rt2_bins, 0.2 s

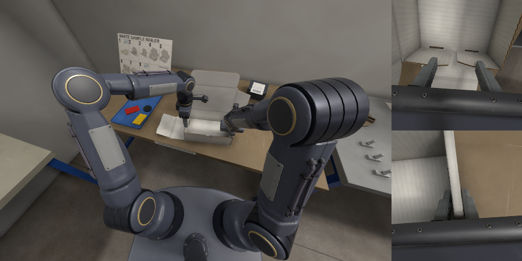R 480 -143 21, 39 -14 -91, -9 -99 11, 17. L 480 97 88, 0 0 -100, -100 3 0, 64. Base. Head 6 54. Camera 41 7 614, 58 6 -81, 10 -99 0

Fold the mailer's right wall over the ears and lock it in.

0 128 128 128 128 128 128 229 128 128 128 128 128 128 104 128 128 128 128 128
